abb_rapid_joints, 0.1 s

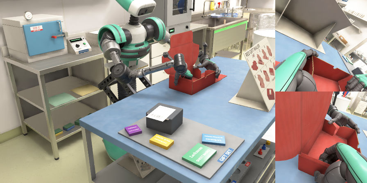R joints 66 28 -38 75 95 -102 -42, 507 -109 895, -38 6 -92, 4 100 5, 18, tips 17 32 122, 21 63 123, 4 66 123, -12 73 121, -27 67 109. L joints 30 49 -28 108 92 -25 47, 561 93 926, 7 -98 -19, -99 -8 7, 96, tips 16 23 117, 23 -120 115, 4 -120 116, -12 -120 113, -28 -116 93. Torso joints 192. Base. Camera 1266 -1240 1424, -64 66 -39, 73 68 -3
T_ROB_R: MoveAbsJ [65.9,27.6,-37.6,75.1,95.2,-102.4,-41.5], vmax, fine, tool0;
T_ROB_R: g_MoveTo 17.7;
T_ROB_R: Set_thumb [16.8,31.7,122.1];
T_ROB_R: Set_index [20.9,63.0,123.4];
T_ROB_R: Set_middle [3.8,65.7,123.3];
T_ROB_R: Set_ring [-12.1,73.5,120.8];
T_ROB_R: Set_little [-27.2,67.5,109.0];
T_ROB_L: MoveAbsJ [30.3,49.4,-28.2,108.4,92.0,-25.3,47.0], vmax, fine, tool0;
T_ROB_L: g_MoveTo 96.0;
T_ROB_L: Set_thumb [16.2,23.1,116.8];
T_ROB_L: Set_index [22.7,-119.7,115.1];
T_ROB_L: Set_middle [4.4,-120.1,116.1];
T_ROB_L: Set_ring [-12.2,-120.2,113.4];
T_ROB_L: Set_little [-28.4,-116.4,92.8];
Set_torso [191.6];
Set_base [0.0,0.0,0.0];

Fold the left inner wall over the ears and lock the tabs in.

T_ROB_R: MoveAbsJ [65.9,27.3,-38.7,74.1,94.4,-103.0,-42.2], vmax, fine, tool0;
T_ROB_R: g_MoveTo 0.0;
T_ROB_R: Set_thumb [15.8,49.2,117.4];
T_ROB_R: Set_index [20.9,54.3,121.6];
T_ROB_R: Set_middle [4.3,61.8,122.9];
T_ROB_R: Set_ring [-12.1,71.5,120.9];
T_ROB_R: Set_little [-27.1,67.2,109.0];
T_ROB_L: MoveAbsJ [30.3,49.2,-28.3,108.3,92.2,-25.5,47.0], vmax, fine, tool0;
T_ROB_L: Set_thumb [15.2,25.2,115.7];
T_ROB_L: Set_index [20.5,-119.2,115.2];
T_ROB_L: Set_middle [4.4,-121.2,115.1];
T_ROB_L: Set_ring [-12.2,-122.7,111.5];
T_ROB_L: Set_little [-28.9,-119.3,90.1];
Set_base [-0.1,0.0,0.0];
